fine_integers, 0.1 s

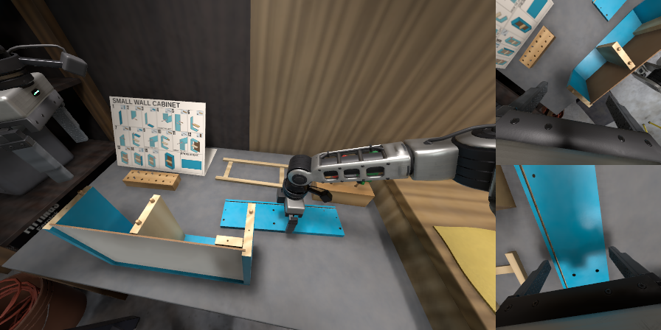R 409 -132 37, 0 -1 -100, -100 8 0, 109. L 358 330 342, 1 0 -100, -91 -42 -1, 110. Base. Head 0 44. Camera 122 0 540, 72 0 -70, 0 -100 0
40857,-13222,3709,21296,-23080,111,10916,35839,32952,34162,-26444,16909,-146,11000,0,0,0,2,7695

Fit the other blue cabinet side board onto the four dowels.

40966,-13133,3209,21395,-22991,-82,10916,35842,32955,34150,-26445,16908,-147,11000,-10,-4,0,2,7692
